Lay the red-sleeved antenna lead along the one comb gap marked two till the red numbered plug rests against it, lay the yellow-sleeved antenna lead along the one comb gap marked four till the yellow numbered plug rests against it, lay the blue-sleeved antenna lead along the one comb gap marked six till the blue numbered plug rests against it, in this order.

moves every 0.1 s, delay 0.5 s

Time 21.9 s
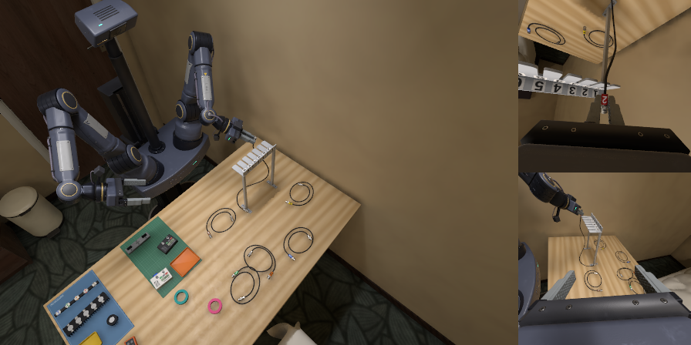C554 R397712388585543530544471415110e327654439 L493733469585550488514500599012e436656538

L511503490
L509503491
L504504495
L501504498499501499500
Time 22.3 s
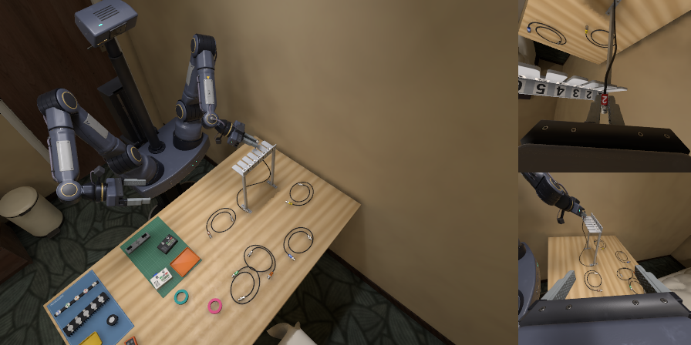C554 R397712388585543530544471415110e327654439 L497735465585551488514499599012e440657532

L500503500
hold
hold
hold
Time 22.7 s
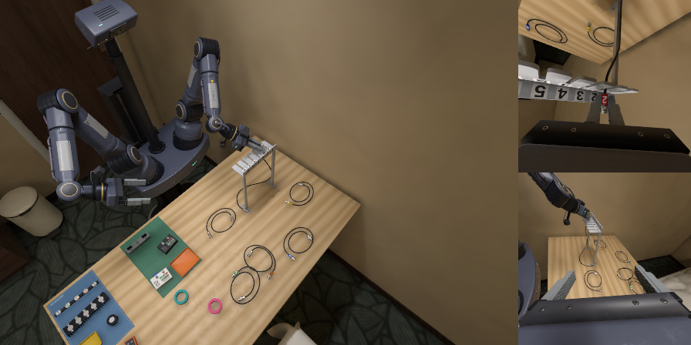C554 R397712388585543530544471415110e327654439 L501736460585551488514500599012e444658528

hold
hold
L499500502
hold
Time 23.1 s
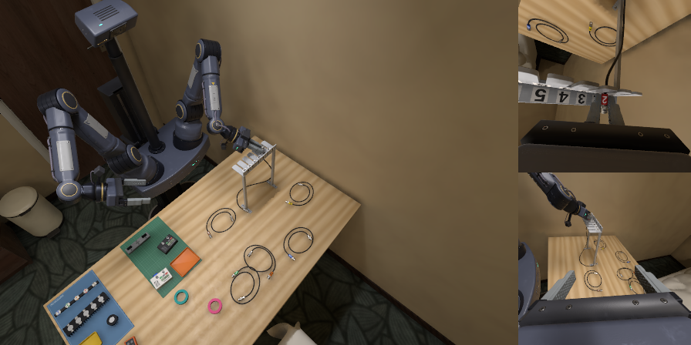C554 R397712388585543530544471415110e327654439 L501737460586550487515500599012e444658527

hold
hold
L499499501500500501528
hold
L499499500500500500500
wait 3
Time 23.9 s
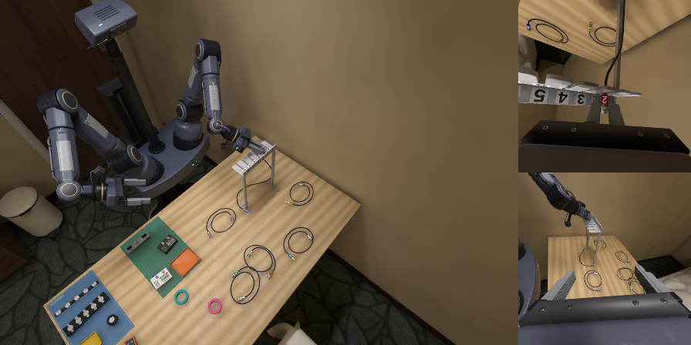C554 R397712388585543530544471415110e327654439 L501738460586550487515500599012e444658528

hold
hold
L489494499
L479487498
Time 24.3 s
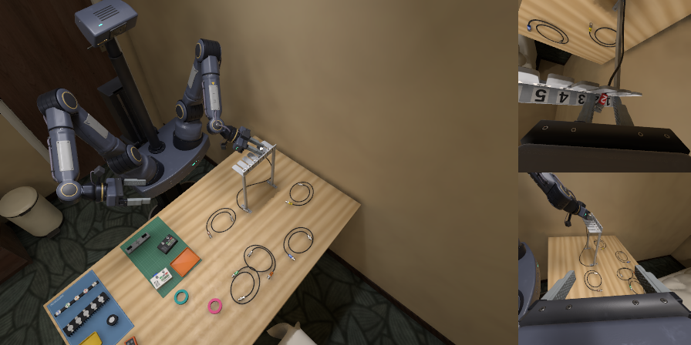C554 R397712388585543530544471415110e327654439 L501738460585550487515500599040e444658528

L471475501
L470468505
L473463508
L480465508
L487471507
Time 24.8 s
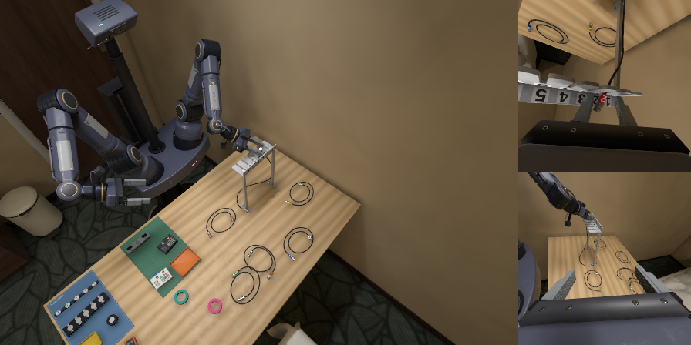C554 R397712388585543530544471415110e327654439 L499736459585550487515500599040e442658528

L490478505
L494488503
hold
hold
